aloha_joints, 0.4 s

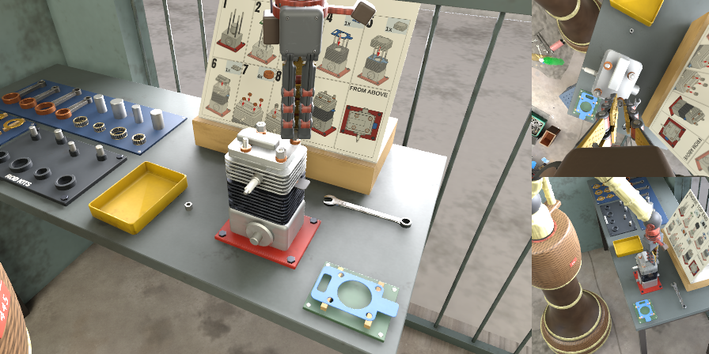R joints -15 26 35 83 0 36 -145, 609 161 227, 0 0 -100, 33 94 0, 11. Torso joints 408. Camera 403 -329 542, 24 75 -62, 95 -31 -1
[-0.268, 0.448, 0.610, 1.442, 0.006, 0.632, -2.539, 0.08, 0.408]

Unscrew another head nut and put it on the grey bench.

[-0.267, 0.448, 0.610, 1.442, 0.004, 0.633, -2.669, 0.20, 0.408]
